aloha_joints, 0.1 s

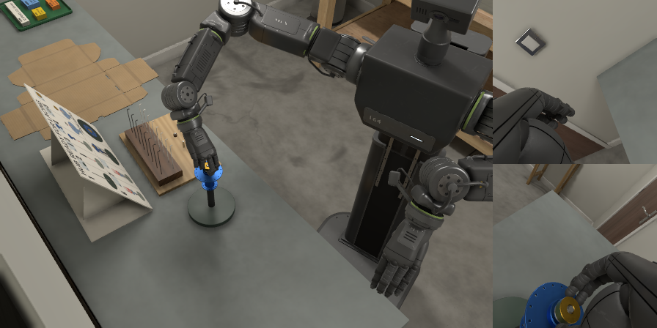R joints -41 107 27 96 138 -57 -72, 462 -366 194, 0 -1 -100, 34 94 -1, 27, tips 12 20 104, 20 60 105, 5 60 105, -8 33 53, -18 33 48. L joints 129 43 -114 107 85 -68 64, 546 158 346, 0 0 -100, -100 0 0, 81, tips 13 10 103, 18 -89 104, 3 -90 105, -11 -90 102, -24 -88 86. Torso joints 784. Base. Camera 1061 202 1155, -52 -39 -76, -60 80 0
[2.250, 0.757, -1.986, 1.865, 1.475, -1.191, 1.123, 1.00, 0.013, 0.010, 0.103, 0.018, -0.089, 0.104, 0.003, -0.090, 0.105, -0.011, -0.090, 0.102, -0.024, -0.088, 0.086, -0.711, 1.871, 0.477, 1.673, 2.404, -1.000, -1.251, 0.34, 0.012, 0.020, 0.104, 0.020, 0.060, 0.105, 0.005, 0.060, 0.105, -0.008, 0.033, 0.053, -0.018, 0.033, 0.048, 0.784, 0.000, 0.000, 0.000]

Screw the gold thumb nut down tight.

[2.251, 0.757, -1.985, 1.866, 1.476, -1.191, 1.123, 1.00, 0.013, 0.010, 0.103, 0.018, -0.089, 0.104, 0.003, -0.090, 0.105, -0.011, -0.090, 0.102, -0.024, -0.088, 0.086, -0.815, 1.938, 0.548, 1.582, 2.498, -1.127, -1.480, 0.36, 0.013, 0.018, 0.104, 0.020, 0.060, 0.105, 0.005, 0.060, 0.105, -0.008, 0.033, 0.054, -0.018, 0.033, 0.049, 0.784, 0.000, 0.000, 0.000]
